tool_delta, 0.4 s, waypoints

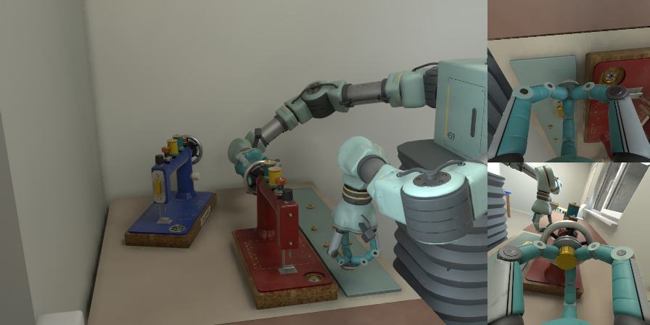R 24 433 1333, 17 -1 -99, -96 24 -17, 26, tips 0 -24 132, 17 10 132, -15 12 132. L 207 540 1042, -7 99 9, -81 0 -58, 7, tips 0 12 132, 10 -5 132, -10 -6 132. Base. Camera 600, -1 29 96, 100 3 0

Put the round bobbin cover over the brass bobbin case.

R500499500500500501485t501516491i487487488m506481489 L472569506497500469493t500492495i489506491m510507492 B500500500
